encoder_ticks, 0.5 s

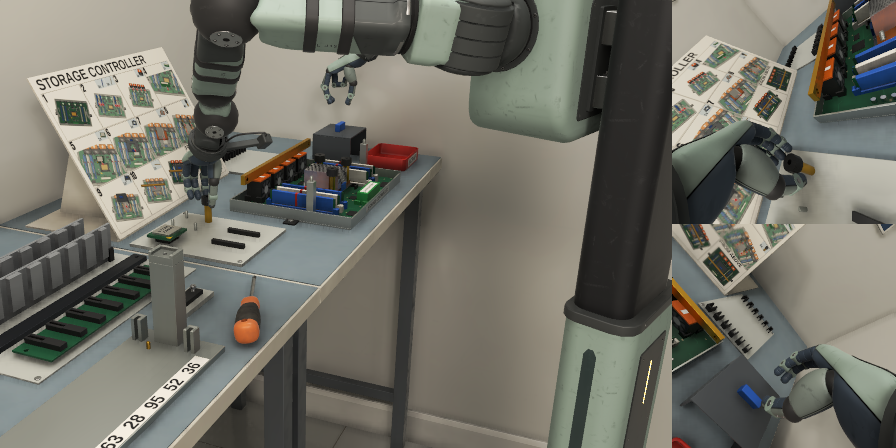R joints 117 15 4 68 -10 -16 -30, 673 -247 137, 1 -1 -100, 94 35 1, 28, tips 13 19 104, 20 60 106, 5 59 105, -8 34 55. L joints 102 51 46 97 17 12 -68, 558 243 46, 4 -4 -100, -94 34 -5, 30, tips 12 -18 104, 18 -61 105, 3 -60 105, -11 -60 102. Torso joints 805. Base. Camera -434 1052 481, 61 -71 -36, -75 -66 2
3376,2217,2095,2819,1935,1863,1711,28,13,19,104,20,60,106,5,59,105,-8,34,55,3206,2623,2575,3157,2247,2187,1277,30,12,-18,104,18,-61,105,3,-60,105,-11,-60,102,805,0,0,2048

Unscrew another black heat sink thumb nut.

3375,2217,2096,2818,1935,1863,1711,29,13,19,104,20,60,106,5,60,105,-8,34,56,3290,2622,2605,3215,2338,2160,1305,30,12,-18,104,18,-61,105,4,-60,105,-11,-60,102,805,0,0,2048
